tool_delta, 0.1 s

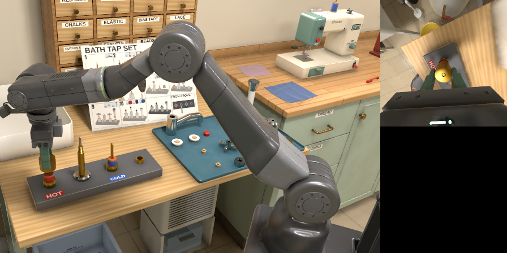R -320 638 850, 0 100 0, -22 0 98, 40. Camera 760, 5 51 86, 100 -9 0

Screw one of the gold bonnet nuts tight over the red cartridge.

R500500522500500500490
